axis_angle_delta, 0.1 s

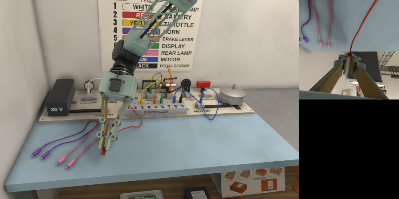R 449 799 927, -68 24 -69, -30 -95 -4, 11. Base. Camera -120 771 1414, 86 -17 -49, -16 -99 6

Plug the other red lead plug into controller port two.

position: 1.9 -1.0 3.8; rotation: -0.23 -0.96 0.19 10.8; gripper: 0.0
base: 0.0 0.0 0.0
